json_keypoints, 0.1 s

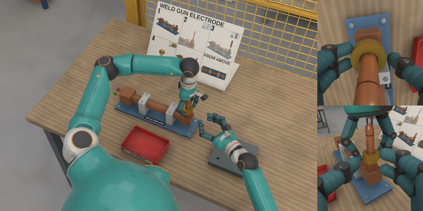R 471 42 183, 29 95 -11, 96 -29 0, 24, tips 0 -21 146, 12 20 147, -12 20 147. L 504 155 135, -1 -1 -100, -100 -6 1, 44, tips 0 31 145, 12 -29 147, -12 -30 147. Base. Camera -257 -397 1356, 45 42 -79, 65 -76 -3
{"right": {"points": [436.4, -71.9, 196.6, 450.3, 48.7, 183.5, 492.4, 35.7, 183.3], "thumb": [0.0, -21.3, 145.6], "index": [11.5, 20.0, 146.5], "middle": [-11.5, 19.9, 146.6]}, "left": {"points": [504.3, 155.7, 254.9, 471.9, 152.8, 135.1, 535.5, 156.6, 134.7], "thumb": [0.0, 31.1, 145.4], "index": [11.5, -29.3, 146.5], "middle": [-11.5, -30.1, 146.8]}, "base": [0.0, 0.0, 0.000]}

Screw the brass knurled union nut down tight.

{"right": {"points": [436.1, -71.7, 196.8, 450.0, 48.7, 183.7, 492.0, 35.9, 183.6], "thumb": [0.0, -21.4, 145.5], "index": [11.5, 19.5, 146.4], "middle": [-11.5, 20.0, 146.6]}, "left": {"points": [503.7, 155.5, 255.0, 475.8, 138.1, 135.2, 531.5, 170.7, 134.8], "index": [11.5, -30.4, 146.5], "middle": [-11.5, -30.2, 146.7]}}
